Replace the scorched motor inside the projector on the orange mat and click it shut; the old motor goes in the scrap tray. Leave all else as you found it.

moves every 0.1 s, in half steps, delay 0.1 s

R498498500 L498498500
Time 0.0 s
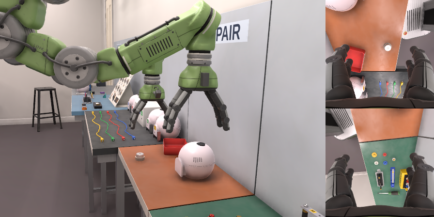C512 R522546423500600500597500523126t518426647i518574647m482574647r482426647e450511418 L490567506500600500404500471126t518574647i518426647m482426647r482574647e414519502

B501503495
B503510481
R496498502 L496500502 B506520462
B509528447
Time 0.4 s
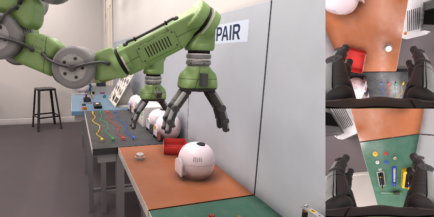C512 R520547420500600501598500520126t518426647i518574647m482574647r482426647e449511418 L492567505500600500403500475126t518574647i518426647m482426647r482574647e415519503

B511533439
B511533438
B510530443
B508524455
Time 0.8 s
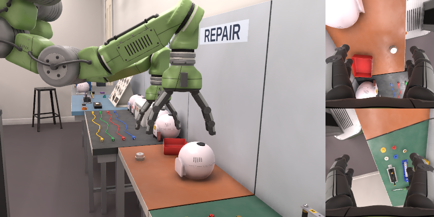C512 R510546414500600500600500502126t518426647i518574647m482574647r482426647e440511422 L497567502500600500400500492126t518574647i518426647m482426647r482574647e421519511

B505515471
hold
hold
hold
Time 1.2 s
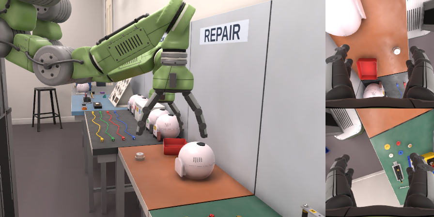C512 R506546411500600500600500495126t518426647i518574647m482574647r482426647e436511425 L499567499500600500400500499126t518574647i518426647m482426647r482574647e425519516

hold
hold
hold
R512498529496490494500
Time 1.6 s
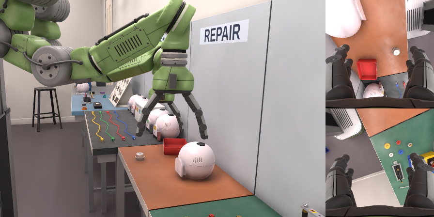C512 R506546410500600500600500495126t518426647i518574647m482574647r482426647e436511424 L499567498500600500400500499126t518574647i518426647m482426647r482574647e425519515

R525502553491478488500
R532510576485462481500e495536518 Le500498500
R533518590481452475500
R529526597478446471500
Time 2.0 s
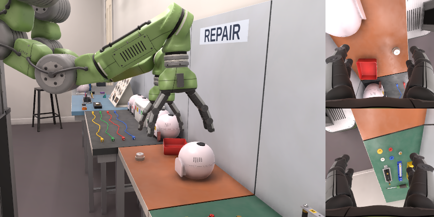C512 R512548422510599493598491516126t518426647i518574647m482574647r482426647e436516427 L499567498500600500400500499126t518574647i518426647m482426647r482574647e425519515

R523530593478442471500 L502496502500502500500
R513538585478440471500 L524490503500512500500
R504542578478440469500e440538493 L550480501502524500500
R498546568478440469500 L576472490504540498500
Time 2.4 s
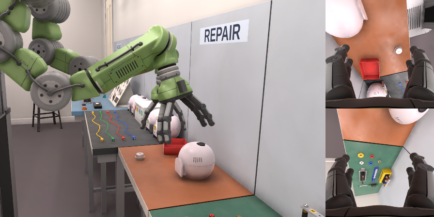C512 R517555441535593486579478557126t518426647i518574647m482574647r482426647e429527430 L503566499500600500400500505126t518574647i518426647m482426647r482574647e427518515

R491548563478440469500 L589470479504556498500
R487550557478438469500 L584478467504566498500
R481552553478438469500 L572490460506570496500
R475554549478440469500 L554502455504572494500
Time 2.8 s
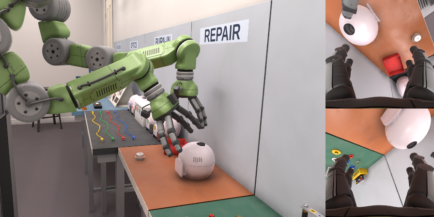C512 R517566454560580493540477589126t518426647i518574647m482574647r482426647e415534425 L521561494501600503411499546126t518574647i518426647m482426647r482574647e444508511

R470556548478440469500 L539510452504572494500
R468558546478440469500 L523518451504570494500
R468558544478442469500 L513522449504568492500
R470550536481450475500 L502522458503558490500
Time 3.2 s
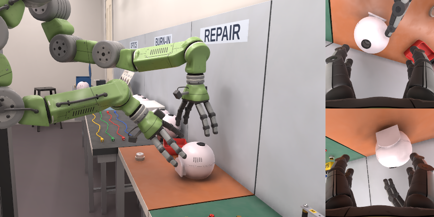C512 R512577465575565511495489599126t518426647i518574647m482574647r482426647e403536415 L529564484506600505446499584126t518574647i518426647m482426647r482574647e451504505

R475540527485460481500 L494514470501544490500e479510491
R483524515491476488500 L493506486500524492500
R492508506 L496500498500508496500
hold
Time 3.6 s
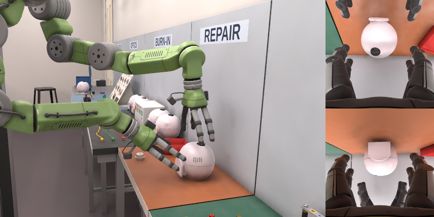C512 R508584470578557524470500596126t518426647i518574647m482574647r482426647e397535411 L529566478513599504470500596126t518574647i518426647m482426647r482574647e449506502

hold
R498500500 L498500500
hold
R504508502 L496512500
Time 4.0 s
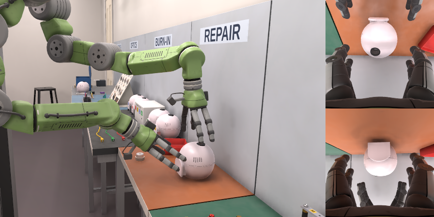C512 R508584470578558524470500596126t518426647i518574647m482574647r482426647e397535411 L529567478513599504470500596126t518574647i518426647m482426647r482574647e448506502

R518524503 L496536498
R532536506 L498556498
R539538510 L498562498
R541530512 L498560500
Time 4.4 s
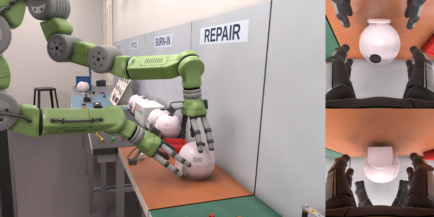C512 R513590471578557524470500596126t518426647i518574647m482574647r482426647e400537414 L529575477513599504470500595126t518574647i518426647m482426647r482574647e449508502

R535522510 L498552500
R523512509 L496538500
L496516500
hold
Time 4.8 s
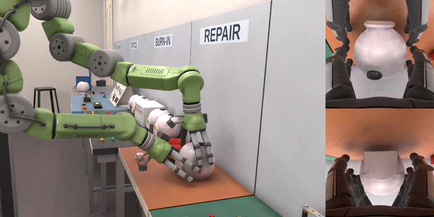C512 R520594473578557524470500596126t518426647i518574647m482574647r482426647e407539419 L529586477513599504470500595126t518574647i518426647m482426647r482574647e449512501

hold
hold
R500498502
hold
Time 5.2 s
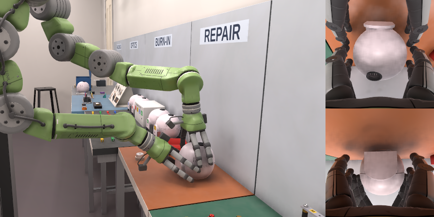C512 R520594473578558524470500596126t518426647i518574647m482574647r482426647e407540419 L529586477513599504470500595126t518574647i518426647m482426647r482574647e449512502

hold
L496496502
hold
hold
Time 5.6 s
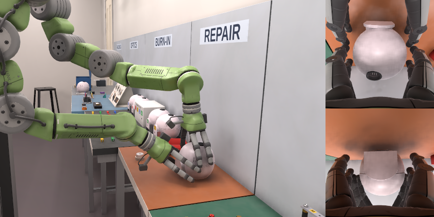C512 R520594473578558524470500596126t518426647i518574647m482574647r482426647e407540419 L529585477513599504470500595126t518574647i518426647m482426647r482574647e449512502

hold
Rt500505500i500495500m500495500r500505500 Lt500494500i500506500m500506500r500494500
Lt500489500i500511500m500511500r500489500
Rt500504500i500496500m500496500r500504500 Lt500489500i500512500m500512500r500488500
Rt500503500i500496500m500496500r500504500 Lt500491500i500511500m500511500r500489500
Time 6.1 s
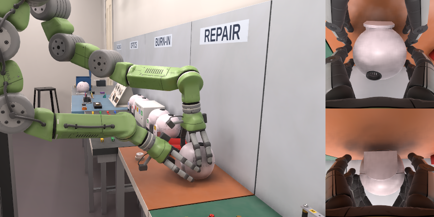C512 R520594473578558524470500596122t518431647i518569647m482569647r482432647e407540419 L529585477513599504470500595116t518566647i518434647m482434647r482566647e449512502

Rt500503500i500496500m500496500r500504500 Lt500498500i500501500m500501500r500499500
Rt500503500i500496500m500501500r500504500 Lt500491503i500520503m500520503r500480503
Rt500503500i500496500r500504500 Lt500477504i500541501m500541501r500460501
Rt500503500i500496500m500501500r500504500 Lt500466502i500556496m500556496r500445496
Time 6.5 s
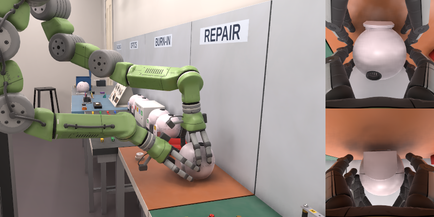C512 R520594473578558524470500596114t518435647i518564647m482568647r482436647e407540419 L529585477513599504470500595110t518563647i518437647m482437647r482563647e449512502

Rt500503500i500496500r500504500 Lt500466501i500553495
Rt500503500i500496500r500504500 Li500552495m500553495r500445495
Ri500496500r500504500
Rt500502500i500496500r500504500
Rt500502500i500496500r500504500
Rt500502500i500496500r500504500
Rt500502500i500496500r500504500
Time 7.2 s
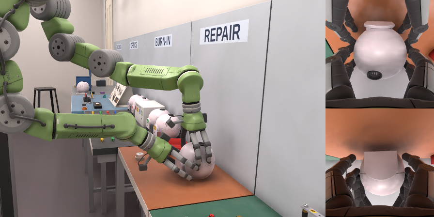C512 R520594473578558524470500596098t518441647i518555647m482569647r482443647e407540419 L529585477513599504470500595108t519563648i518439647m482439647r482563647e449512502

Rt500502500i500496500r500499500
Rt500502500i500496500
Rt500503500i500496500
Ri500496500
Rt500502500i500496500
Rt500502500i500496500
Ri500496500
Rt500502500i500495500
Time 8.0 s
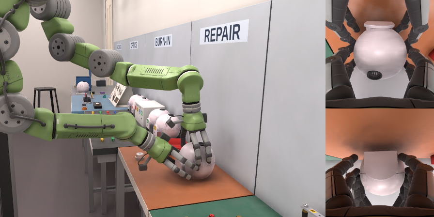C512 R520594473578558524470500596085t518446647i518547647m482569647r482442647e407540419 L529585477513599504470500595108t519563648i518439647m482439647r482563647e449512502

hold
Ri500501500
Rt500499500i500501500
Rt500505500i500488499m500487503r500512501
Rt500518499i500470495m500468504r500531499
Rt500530496i500455487m500449500r500548493
Rt500528495i500455485m500445497r500552491 Lt499467501i501552495m501553495r501444495
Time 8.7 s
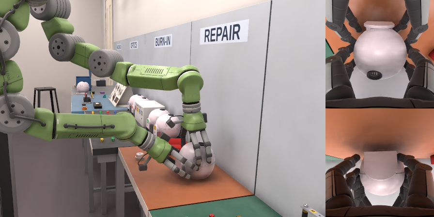C512 R520594473578558524470500595071t518453647i518541646m482566647r482444647e407540419 L529585477513599504470500595108t519562648i518439647m482439647r482563647e449512502

Rt500516497i500464487m500448496
L492502502502500502500
Rr500551491
hold
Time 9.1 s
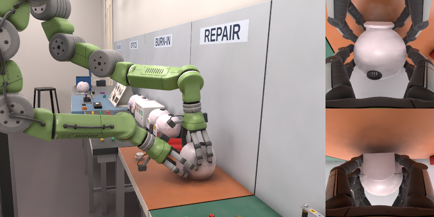C512 R519595473578558524470500595050t518465646i518531645m482560648r482446647e406539419 L530585477514599504470501595107t519562648i518439647m482438647r482562647e449512502

hold
Rt500516497r500550491 L492494502
L492486502
L492482502
L492478502
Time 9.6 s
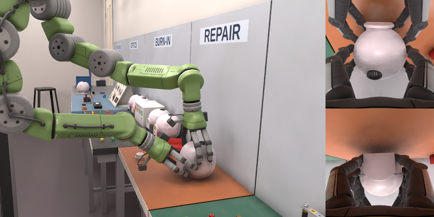C512 R520594473578557525470500595050t518465646i518531645m482561648r482446647e406539419 L530584477514599504470501595107t519562648i518439647m482438647r482562647e449511502

L492472500t499468500i501553495m501554495r501444495
Rt501517496m500453497 L496472500i501553495m501554495r501444494
L500476500i501553495m501554495r501444494
L500476500i501552495m501553495r501444495
